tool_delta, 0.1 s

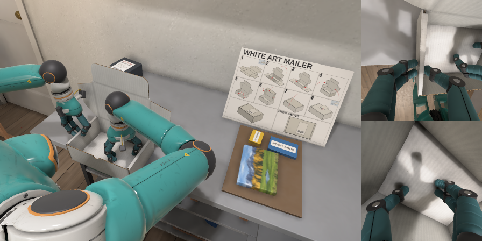R -166 683 575, -3 100 4, -96 -2 -28, 52, tips 0 -35 146, 12 34 146, -12 34 147. L -318 627 617, 15 99 -7, 91 -16 -39, 10, tips 0 11 142, 12 -16 146, -12 -16 146. Base. Camera 1503, 3 67 75, 100 -5 0

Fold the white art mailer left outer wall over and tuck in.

R503500508498501500502t500497501i500500500m500501500 L501495477496500500495t500496498i500500500m500500500
